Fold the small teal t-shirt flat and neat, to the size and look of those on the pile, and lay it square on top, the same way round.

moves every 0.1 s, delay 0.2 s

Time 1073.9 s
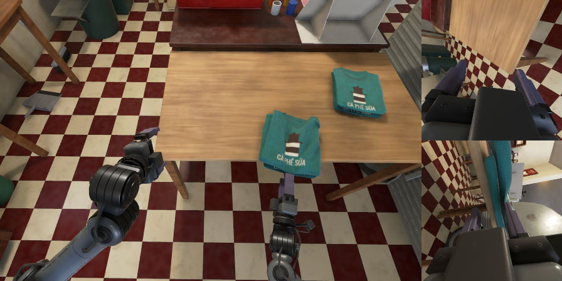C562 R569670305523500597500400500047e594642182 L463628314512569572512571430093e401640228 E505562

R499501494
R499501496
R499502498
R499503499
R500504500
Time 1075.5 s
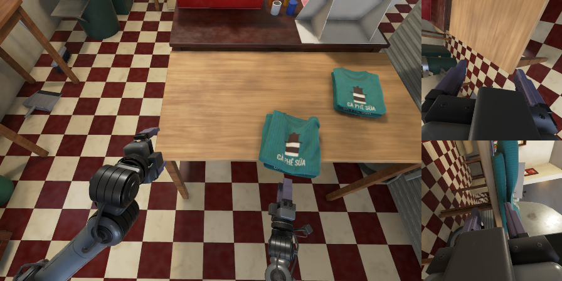C562 R568674302523500597500400500047e592642181 L463628314512569572512571430093e401640228 E505562

R498495500
R498495499498500500505
R498495499497500500500
R498494499497500501506
R498493500497500501500
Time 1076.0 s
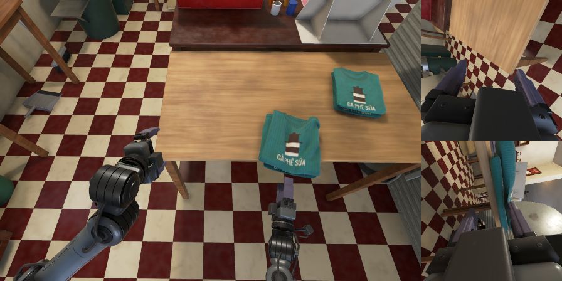C562 R567672302523504597501400504060e594641180 L463628314512569572512571430093e401640228 E505562

R499494500497500501504
R499494500497500501500
R500493502497500500500
R500493506497500500500
R500492511497500501500
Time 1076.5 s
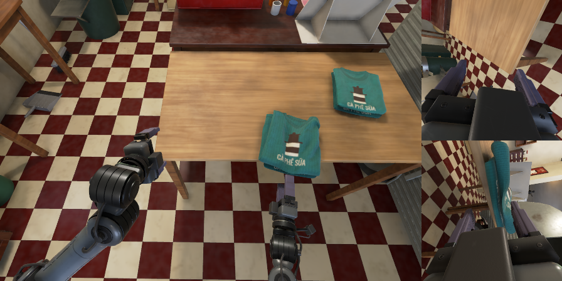C562 R567668302523510597502401510070e596640180 L463628314512569572512571430093e401640228 E505562

R501493514497500501500
R501495516
R501498516499500500500
R501500516498500500500
R501501516
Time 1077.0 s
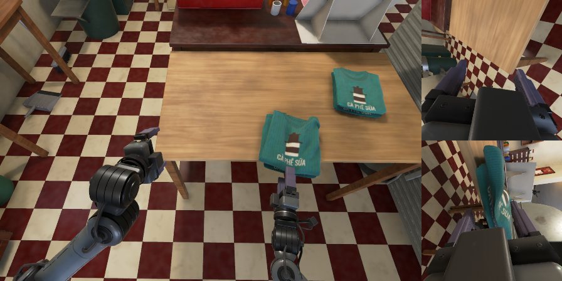C562 R567665309523515596503401514070e596641185 L463628314512569572513571430093e401640228 E505562

R503501517
R503502516
R503503513499500501500
R501503508
R501504503
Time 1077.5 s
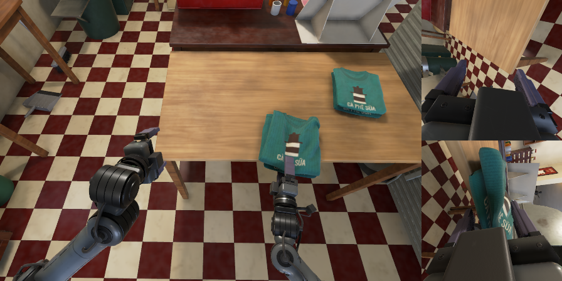C562 R568666318523516596503401516070e595643191 L463628314512569572512571430093e401640228 E505562

R500505501
R500506501
R500506501
R500507500
R500507500
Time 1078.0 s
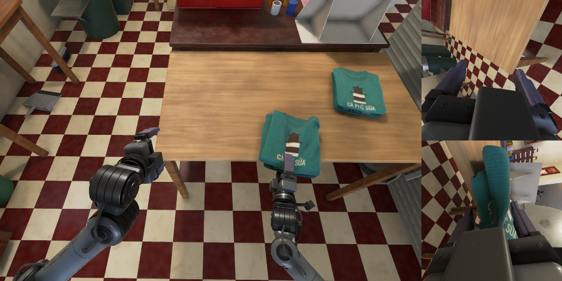C562 R569668320522517596504402517070e594643192 L463628314512569572512571430093e401640228 E505562

R500507500
R500506500
R500505500
R500504500
R500504500
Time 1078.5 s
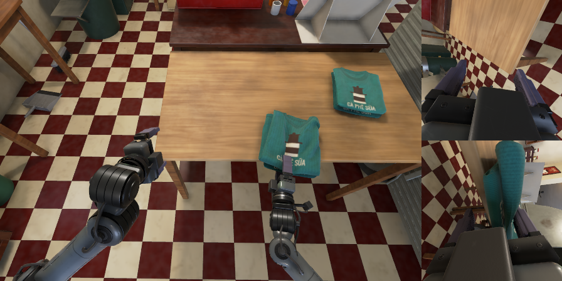C562 R569672320522517596504401517070e593643192 L463628314512569572512571430093e401640228 E505562

R499503499
hold
R499502498
R499502497
R499502496
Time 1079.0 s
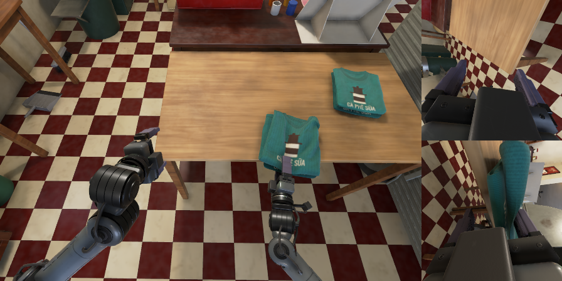C562 R569672320522516596504401516071e593644192 L463628314512569572513571430093e401640228 E505562

R499502495
R499502495
R499502495
R499502495
R499502495
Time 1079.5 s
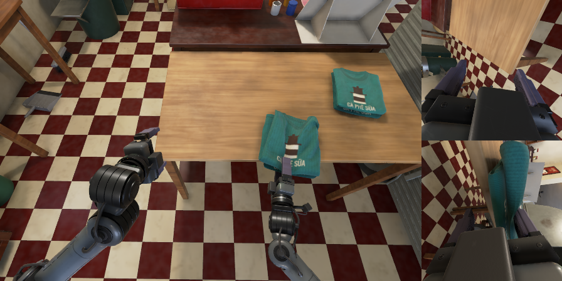C562 R568672318522517596504401516071e593643191 L463628314512569572512571430093e401640228 E505562

R499502495
R499502494
R499502494
R499502495
R499502495
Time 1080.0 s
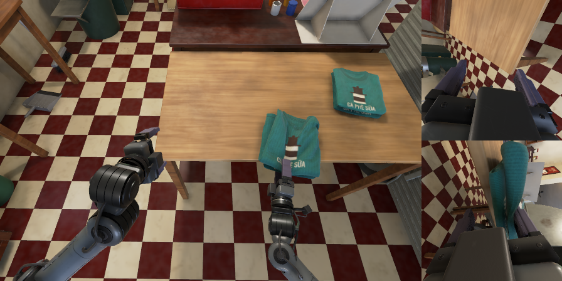C562 R568673316522517596504401516071e593643190 L463628315512568572512571430093e401640228 E505562

R499501495
R499501495
R499501496
R499502497
hold
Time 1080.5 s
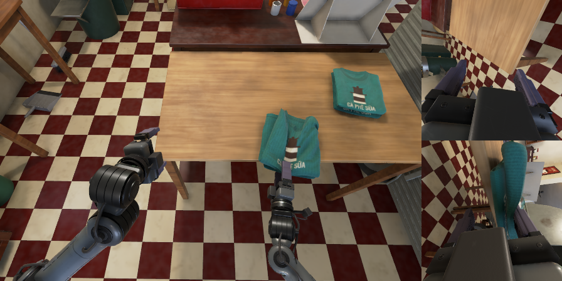C562 R568673315522517596504401516071e593643188 L463628314512569572512571430093e401640228 E505562

R499501498
hold
hold
hold
hold
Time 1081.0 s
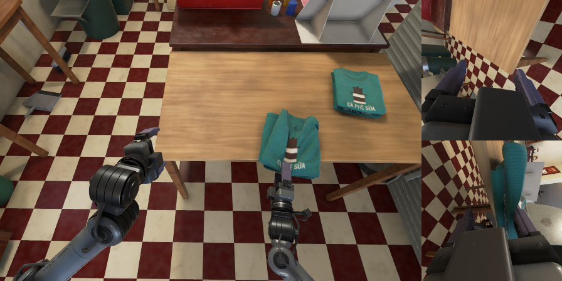C562 R567673314522517596504401516071e593643188 L463628314512569572513571430093e401640228 E505562

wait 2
R500500499
R500498499
R500497499
R500496499
R500494500
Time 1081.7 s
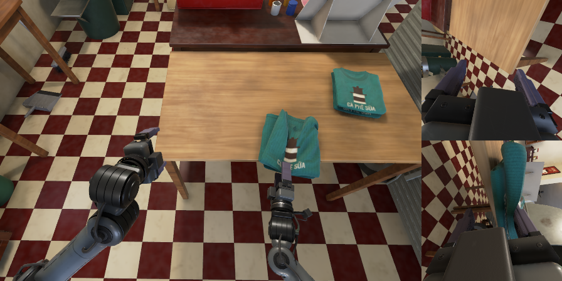C562 R567672314522517596504401517070e593643188 L463628314512569572512571430093e401640228 E505562

R500492500
R500492500501500499500
R500492500
R500492500
R500493500501500500500
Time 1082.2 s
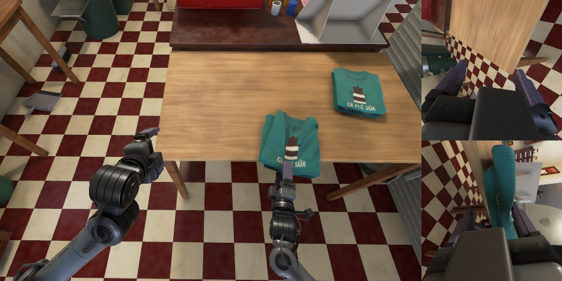C562 R567669314522517596503401516070e594642188 L463628314512569572512571430093e401640228 E505562

R500495499
R500497498501500500496
R500498496501500500500
R499498492502500500493
R497498486503500499500
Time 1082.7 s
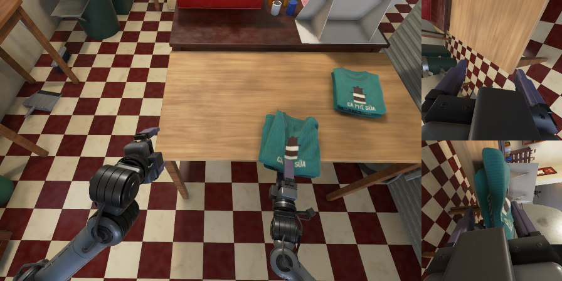C562 R567666313522515596503401515070e595642187 L463628314512569572512571430093e401640228 E505562

R497498483503500499490
R497499483503500499500e504497491
R497499484503500499490
R498501486503500500500
R498503487503500500497
